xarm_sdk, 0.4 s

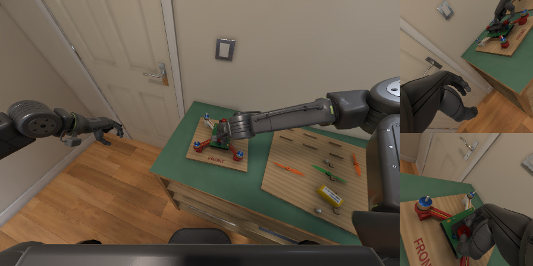R 484 -91 97, -1 0 -100, 98 18 -1, 10, tips 15 23 90, 15 54 92, 5 38 53, -8 35 47, -18 35 43. L 428 317 173, 0 0 -100, -87 50 0, 32, tips 13 -17 104, 20 -62 105, 5 -62 105, -8 -34 55, -18 -32 50. Base. Head 0 50. Camera 130 1 561, 64 0 -77, 0 -100 0
right.set_servo_cartesian([483.7, -90.5, 97.3, -179.2, -0.2, 100.5])
right.set_gripper_position(106)
right.move_thumb(14.5, 23.3, 90.3)
right.move_index(15.2, 54.3, 92.0)
right.move_middle(5.3, 37.5, 53.1)
right.move_ring(-8.2, 35.0, 47.2)
right.move_little(-18.3, 34.8, 42.8)
left.set_servo_cartesian([428.2, 316.6, 172.5, -179.9, 0.2, -119.8])
left.set_gripper_position(341)
left.move_thumb(12.8, -16.7, 104.1)
left.move_index(20.3, -61.5, 105.2)
left.move_middle(4.9, -61.8, 104.9)
left.move_ring(-8.5, -33.7, 55.5)
left.move_little(-18.1, -32.5, 50.0)
base.move(0.0, 0.0, 0.0)
head.move(0.1, 49.9)

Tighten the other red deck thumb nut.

right.set_servo_cartesian([483.5, -89.9, 96.7, -180.0, 0.2, 67.8])
right.set_gripper_position(87)
right.move_thumb(14.2, 22.3, 90.4)
right.move_index(15.3, 55.3, 92.0)
right.move_middle(5.3, 37.5, 53.0)
right.move_ring(-8.2, 34.3, 47.0)
right.move_little(-18.1, 34.8, 42.7)
left.set_servo_cartesian([428.8, 317.4, 172.0, -179.9, 0.1, -119.8])
left.set_gripper_position(342)
left.move_thumb(12.9, -16.5, 104.2)
left.move_index(20.3, -61.1, 105.1)
left.move_ring(-8.5, -33.8, 55.6)
left.move_little(-18.0, -32.3, 49.4)
base.move(-0.1, 0.0, 0.0)
